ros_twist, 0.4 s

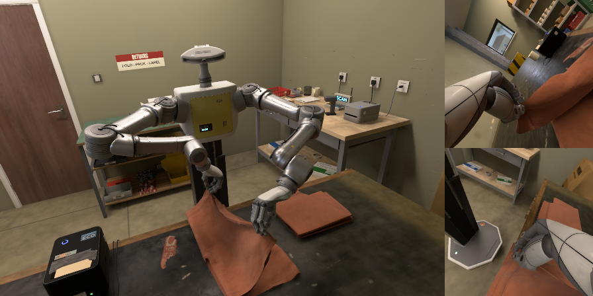R 377 -129 141, -22 -27 -94, -1 96 -27, 0, tips 18 48 132, 24 61 135, 6 56 133, -11 56 131. L 765 -70 197, 37 -35 -86, 1 93 -38, 0, tips 18 -46 132, 25 -60 135, 6 -58 134, -11 -56 131. Base. Camera 1292 -359 768, -86 29 -42, 35 93 -8

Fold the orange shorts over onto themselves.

right_twist: {linear: {x: 0.000, y: 0.058, z: -0.060}, angular: {x: -0.11, y: -0.07, z: 0.00}}
right_gripper: {position: 0.000}
right_thumb: {thumb_x: 0.000, thumb_y: -0.002, thumb_z: 0.000}
right_index: {index_x: 0.000, index_y: 0.000, index_z: 0.000}
right_middle: {middle_x: 0.000, middle_y: 0.000, middle_z: 0.000}
right_ring: {ring_x: 0.000, ring_y: 0.000, ring_z: 0.000}
left_twist: {linear: {x: -0.002, y: 0.088, z: -0.095}, angular: {x: -0.15, y: 0.08, z: -0.09}}
left_gripper: {position: 0.000}
left_thumb: {thumb_x: 0.000, thumb_y: 0.000, thumb_z: 0.000}
left_index: {index_x: 0.000, index_y: 0.000, index_z: 0.000}
left_middle: {middle_x: 0.000, middle_y: 0.000, middle_z: 0.000}
left_ring: {ring_x: 0.000, ring_y: 0.000, ring_z: 0.000}
cmd_vel: {linear: {x: 0.000, y: 0.000}, angular: {z: 0.000}}
